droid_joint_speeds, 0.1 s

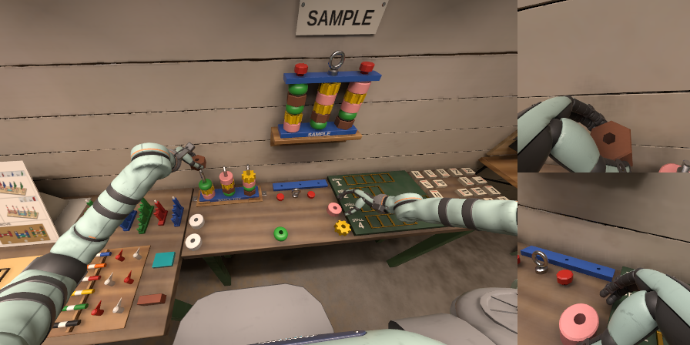R joints 41 86 -86 97 39 11 82, 415 -376 52, 5 57 -82, 100 -9 0, 62, tips 12 2 105, 18 76 106, 3 76 106. L joints 35 37 -25 113 52 -96 116, 536 158 219, 29 -50 -82, -87 -50 0, 43, tips 14 -10 104, 18 -66 105, 3 -66 105. Torso joints 353. Base. Head -6 46. Camera 90 -9 633, 67 -7 -74, -10 -99 0

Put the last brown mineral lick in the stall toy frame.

[-0.38, -0.30, 0.41, -0.13, 0.17, -0.20, -0.25, 0.24, 0.000, 0.000, 0.000, 0.000, 0.000, 0.000, 0.000, 0.000, 0.000, -0.05, 0.06, -0.02, -0.12, -0.01, 0.35, -0.32, 0.65, 0.000, 0.000, 0.000, 0.000, 0.000, 0.000, 0.000, 0.000, 0.000, 0.000, 0.000, 0.000, 0.00, 0.00, 0.00]
